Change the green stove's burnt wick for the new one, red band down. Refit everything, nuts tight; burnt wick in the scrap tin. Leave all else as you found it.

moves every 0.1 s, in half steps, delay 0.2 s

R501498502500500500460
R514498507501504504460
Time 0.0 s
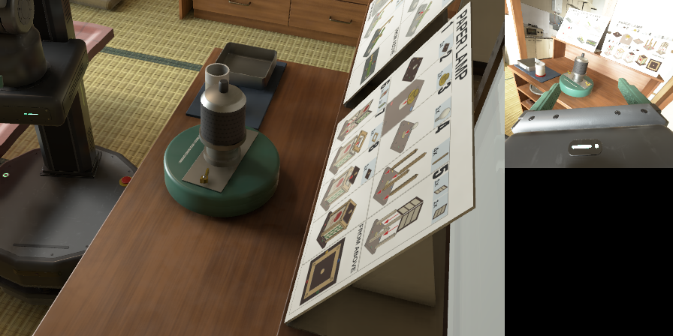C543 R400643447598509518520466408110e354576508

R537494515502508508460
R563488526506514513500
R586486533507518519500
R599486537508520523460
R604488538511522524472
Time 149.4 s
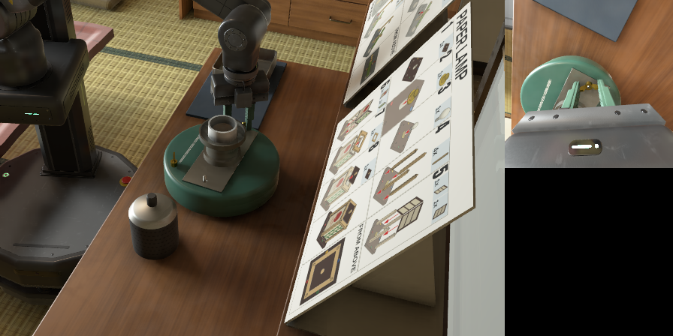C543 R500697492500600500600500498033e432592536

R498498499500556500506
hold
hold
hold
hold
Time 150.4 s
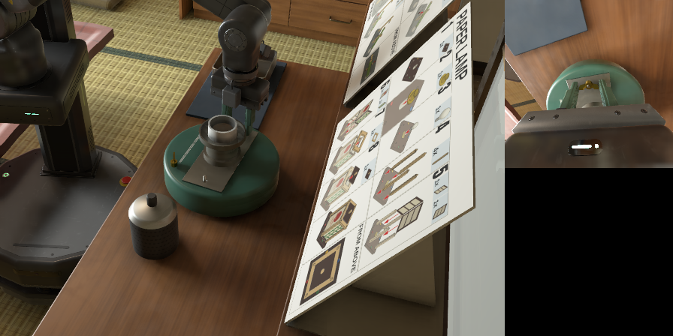C543 R500697492500600500595500470039e432592536

R498500501500392500500
R498498501500392500500
R498498501500390500500
R498498501500390500500
R498498501500392500500
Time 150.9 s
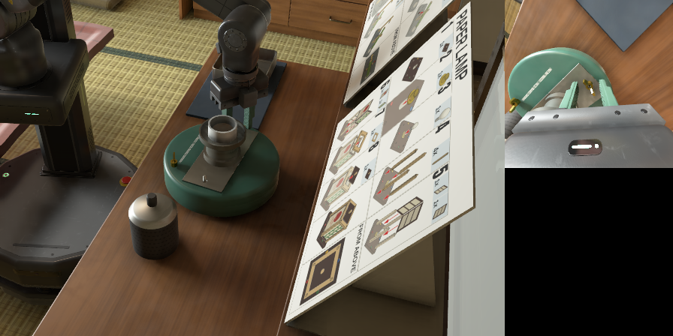C543 R500697492500600500575500566039e432592536

R498498501500392500500
R500498500500390500500
R500498500500390500500
R498500501500392500500
R496500501500392500500
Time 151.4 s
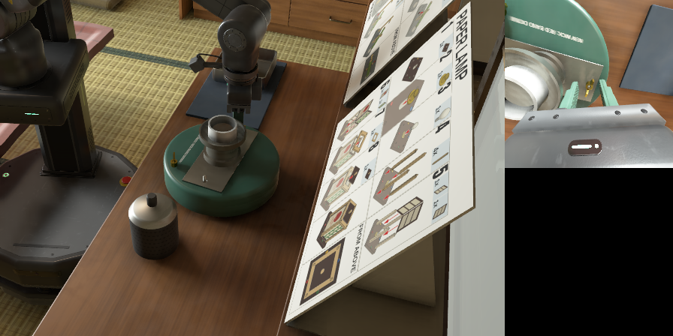C543 R500696492500600500482500598039e432592536

R498498501500392500500
R498498501499390498500
R499498502499390498500
R498498501500392500500
R498498501500392500500
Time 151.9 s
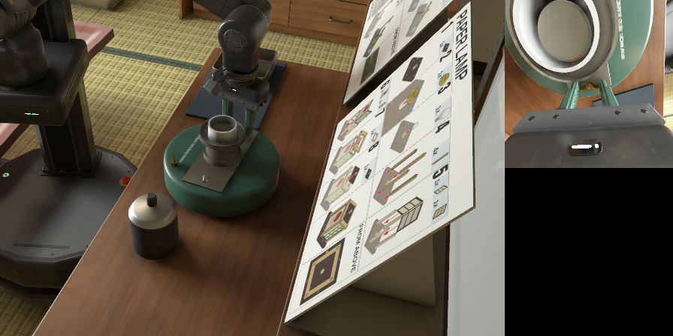C543 R500697492500600500406500535039e432591536

R498500501500390500500
R498498501500390500500
R498498501500408500500
R498498501500450500500
hold
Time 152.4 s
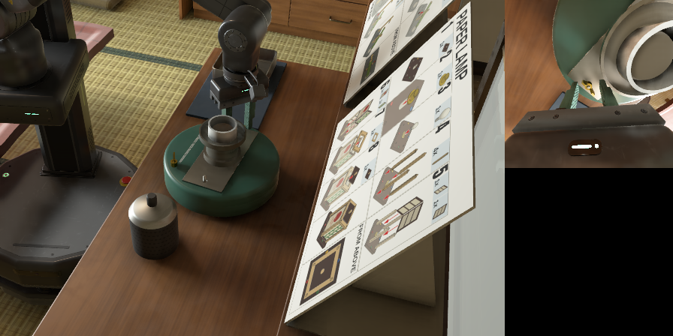C543 R500697492500600500420500439039e433592536

hold
R498498501500502500468
hold
hold
hold
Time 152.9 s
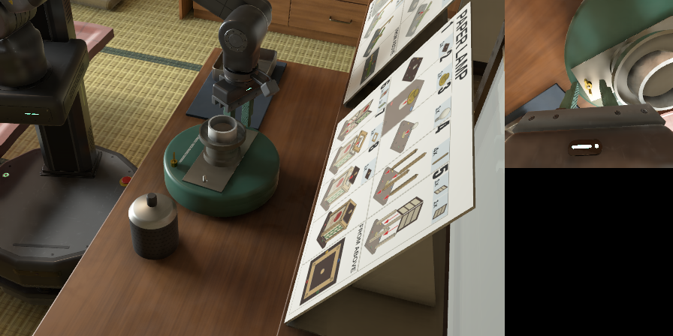C543 R500696492499600500429500430039e433592536

hold
hold
R498500501500502500500
R498500501500538500500
R498500501500584500500
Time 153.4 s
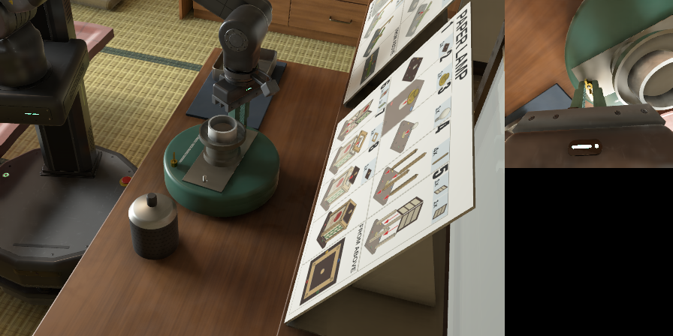C543 R500696492500600500428500430012e433592536

R498500499500608500500
R498500499500614500500
R498500499498614501500
R498500501498614501500
R498498501500614500500
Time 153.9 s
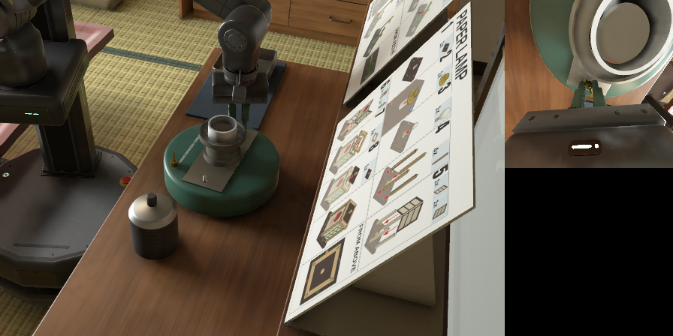C543 R500697492500600501401500517012e432592536

R498498501500614500500
R498498499500614500500
R498498499500614500500
R498498499500616500500
R498498499500616500500
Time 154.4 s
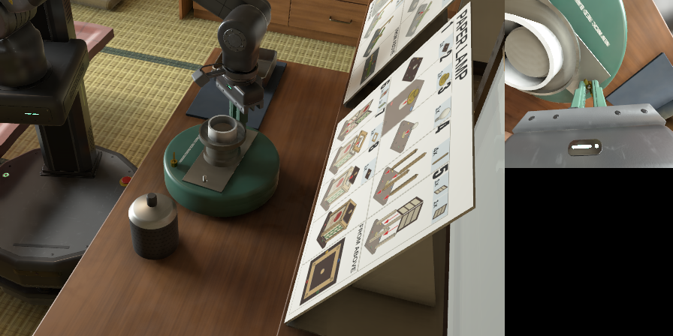C543 R500697492500600500468500595012e432592536

R498498499500614500500
R498498499500614500500
R498498499500614500500
R498498499500614500500
R498498499500614500500
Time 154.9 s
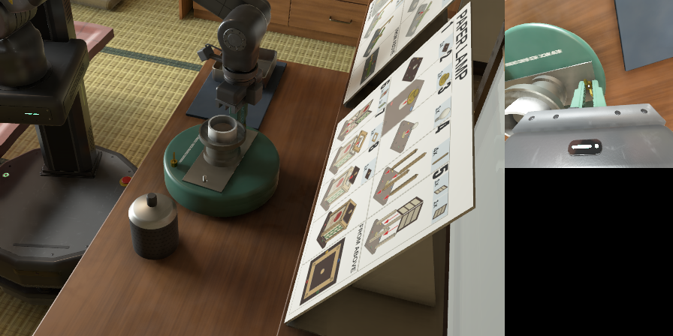C543 R500697492500600500568500573012e432591536

R498498499500614500500
R498498499500614500500
R498498499500616500500
R498498499500616500500
R498498499500614500500
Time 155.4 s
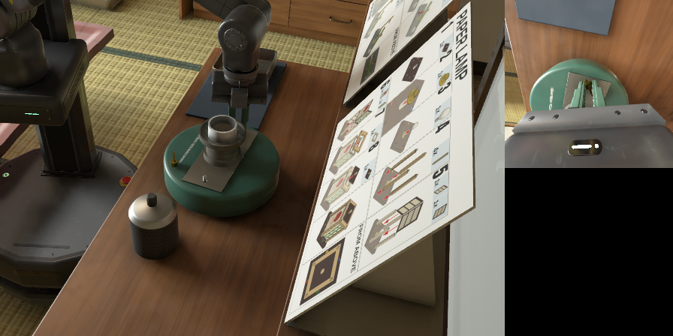C543 R500697492500600500597500475012e432592536

R498498499500600500500
R498498499500582500500
R498498499500574500500
R498498499500570500500
R498498499500548500500
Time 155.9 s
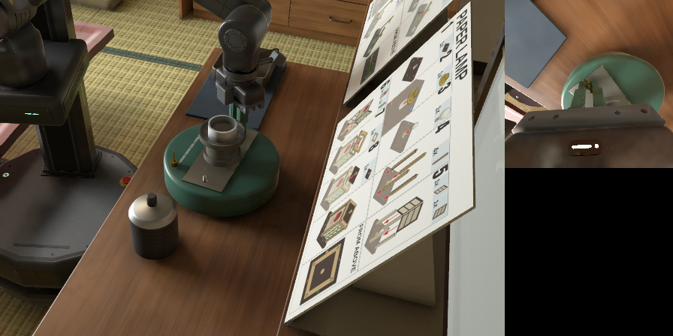C543 R500697492500600500544500410012e432592536

R498498499500522500500
hold
hold
R498498499500504500518
hold
hold
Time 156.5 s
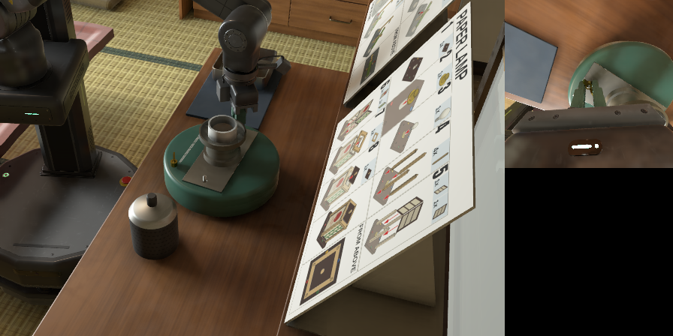C543 R500697492500600501525501403012e432592536

hold
hold
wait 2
R499498502
R499490502
R498472501
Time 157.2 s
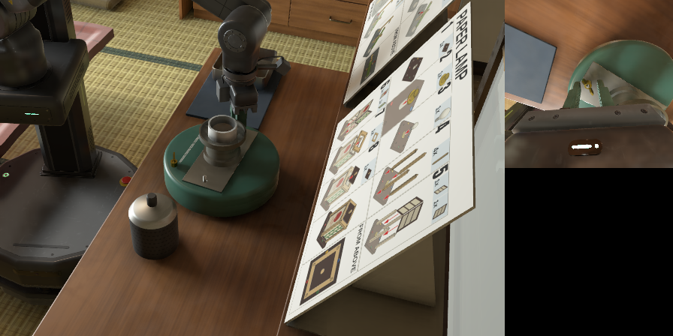C543 R500697492500600500523501403030e432592536

R495460503498494501500
R486468510500478500500
R474482519500456500500
R457488526500432500500
R445492527500412500500
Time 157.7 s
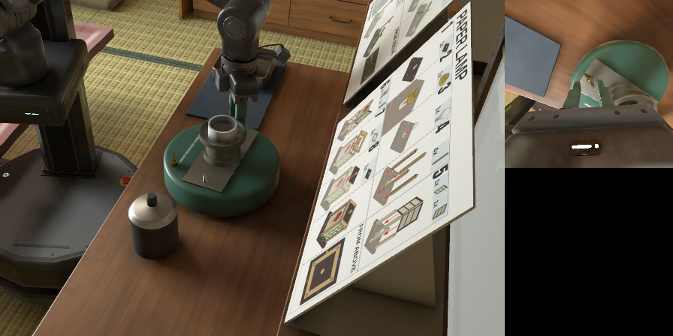C543 R498690493500600500534500406030e428587538

R438494517500402500500
R434496501500398500500
R433496483500398500500
R435498468501398502500
R441500458501396502500
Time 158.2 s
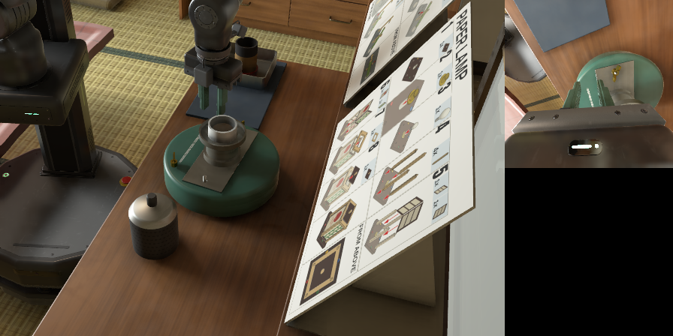C543 R482689497500600500594500465030e417578541

R446500452500396500500
R454498444500396500500
R465498439500398500500
R478502433500398500500
R488504433498398501512
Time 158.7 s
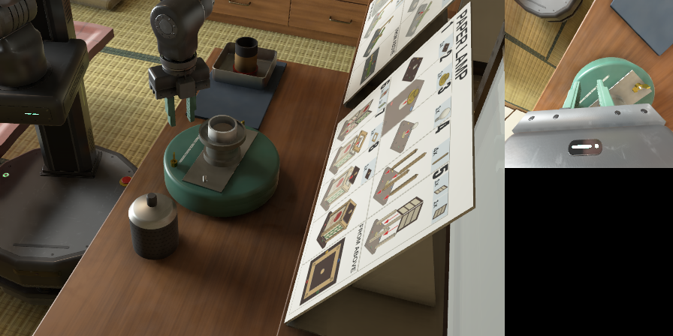C543 R468688484500600500582500558030e412577534

R499506436498402501500
R506506445498416501500
R506506459500438500500
R504502476500460500500
R501500489
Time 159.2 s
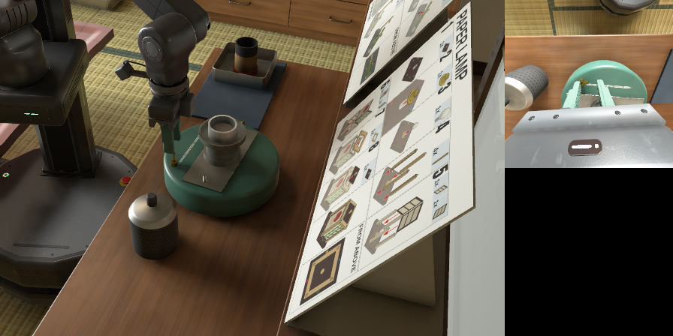C543 R467690467500600500509500600043e415583525

R499498498498496501500
hold
hold
hold
hold
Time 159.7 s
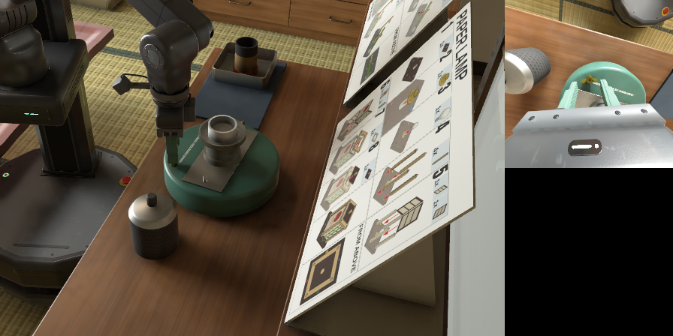C543 R468691465500600500497500600042e415583524

R499514502
R497528503
R499534502
R498528501499498498500
R498516501
hold
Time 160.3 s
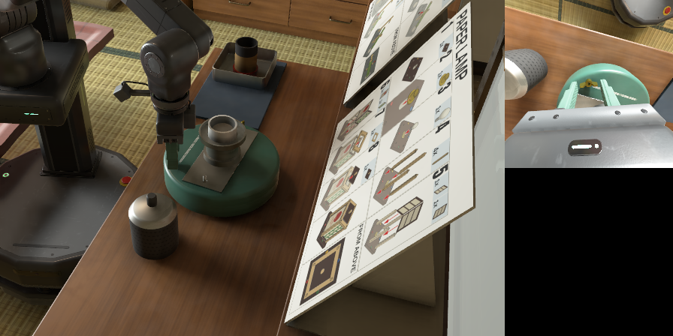C543 R468697465500600500497500600042e417586522

R499498502
R499498502500500500481
hold
hold
hold
hold
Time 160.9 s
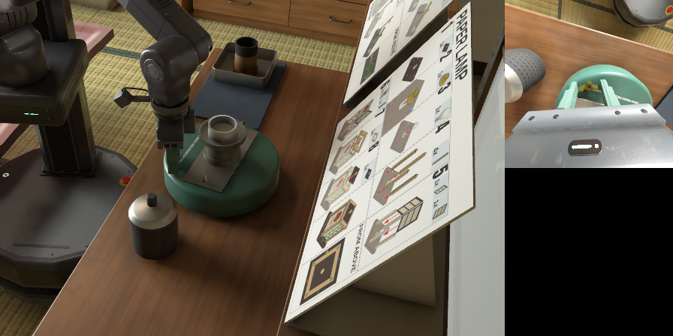C543 R468698465500600500496500600041e417586522

hold
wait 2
R499480498
R504462493
R517464479
R533480462
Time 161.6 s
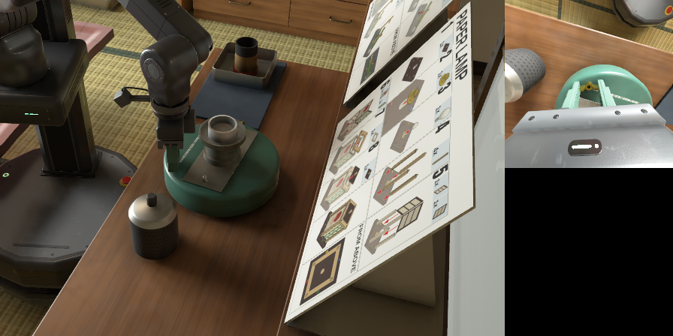C543 R468695464501600500496500600033e417585523

R550494455
R559500457
R552502469
R537502484
R517500495
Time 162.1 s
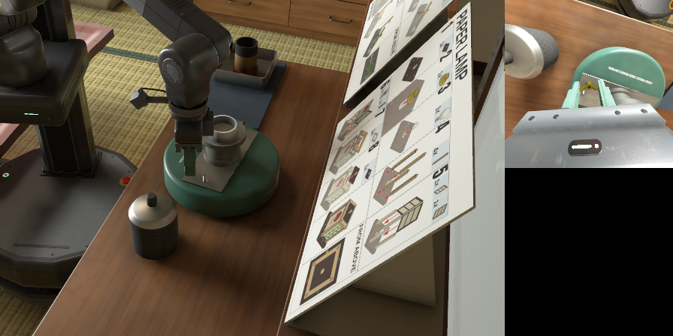C543 R480692454500600500496500600033e424594516

R504498501
hold
hold
R498504501
R498508501
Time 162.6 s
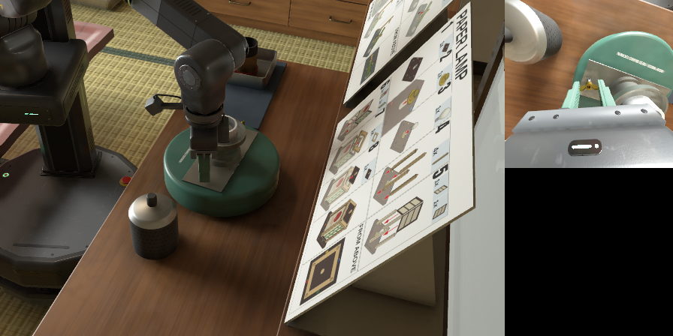C543 R483692453500600500496500600033e426596516

R496510501
R499508502
R499508502
R498508501
R498504501
